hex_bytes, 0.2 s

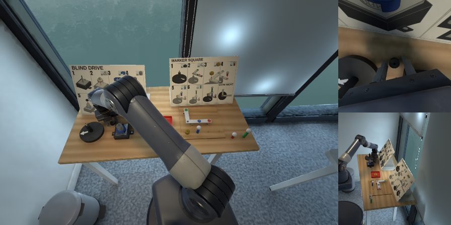R -340 704 471, -1 100 1, 90 1 43, 42. Head -14 52. Camera 719, 0 79 61, 100 0 0

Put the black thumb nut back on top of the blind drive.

8038027FB800800800CEF800800
